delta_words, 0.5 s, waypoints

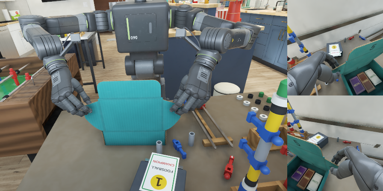R -191 283 454, 50 86 10, 0 11 -99, 15, tips 15 32 124, 23 63 126, 6 62 125, -10 40 66, -22 39 60. L 81 284 440, -49 86 15, 11 -11 99, 16, tips 15 -31 124, 24 -63 126, 6 -62 125, -10 -40 66, -22 -39 60. Base. Camera 450, -3 48 87, 100 5 0

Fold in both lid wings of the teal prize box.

R right 1 down 2 tipleft 1 close 10t500506500i500494500m500494500r500500500l500500500 L left 1 down 1 tipaway 0 close 12t500494500i500507500m500506500r500500501l501500500 B500500500
